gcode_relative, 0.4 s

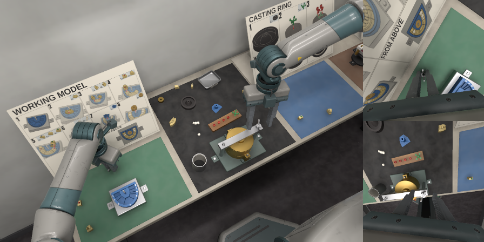R 459 -81 973, -20 7 -98, -32 -95 0, 60. L 610 436 866, 0 0 -100, -79 -62 0, 16. Base. Camera 162 344 1810, 45 -20 -87, -47 -88 -4

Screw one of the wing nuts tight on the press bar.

T1 G91 G1 X-18.4 Y24.7 Z6.3 A-2.7 B-7.9 C4.2 S59.7
T2 G91 G1 X-0.6 Y0.4 Z0.2 A0.0 B0.0 C0.0 S0.0
